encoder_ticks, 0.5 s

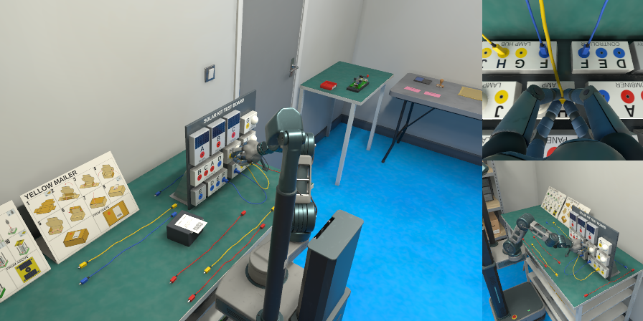R joints 95 -42 25 103 -43 9 -75, 528 -427 190, 83 3 -56, 38 72 59, 11, tips 0 -15 158, 14 0 159, 0 16 158, -16 0 157. Torso joints 585. Base. Camera -443 914 1214, 49 -69 -53, -80 -60 4
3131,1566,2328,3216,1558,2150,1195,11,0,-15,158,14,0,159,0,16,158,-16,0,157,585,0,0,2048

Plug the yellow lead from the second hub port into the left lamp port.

3142,1565,2322,3229,1549,2145,1186,10,0,-13,157,7,0,157,0,16,157,-16,0,157,585,0,0,2049
